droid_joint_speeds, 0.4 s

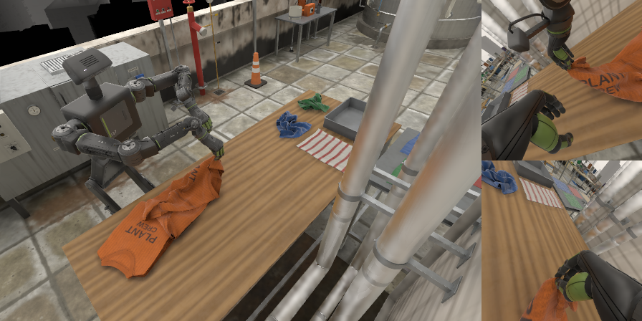R joints 86 -5 -87 64 57 -71 55, 568 133 202, -4 -3 -100, 95 30 -5, 0, tips 18 48 121, 23 60 126, 4 53 124, -13 51 122, -28 52 109. L joints 76 76 -74 134 62 -69 50, 411 251 224, 0 0 -100, -98 20 0, 40, tips 15 -19 125, 21 -75 125, 4 -75 125, -12 -75 122, -27 -77 109. Torso joints 459. Base. Camera 1143 -717 1113, -33 65 -68, 90 42 -4

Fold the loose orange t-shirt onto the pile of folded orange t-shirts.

[0.00, 0.01, 0.00, 0.01, 0.00, 0.00, 0.00, 1.00, 0.000, 0.000, 0.000, 0.000, 0.000, 0.000, 0.000, 0.000, 0.000, 0.000, 0.000, 0.000, 0.000, 0.000, 0.000, 0.00, -0.01, 0.00, 0.00, 0.00, -0.01, 0.00, 0.58, 0.000, 0.000, 0.000, 0.000, 0.000, 0.000, 0.000, 0.000, 0.000, 0.000, 0.000, 0.000, 0.000, 0.000, 0.000, 0.000, 0.000, 0.000, 0.000]
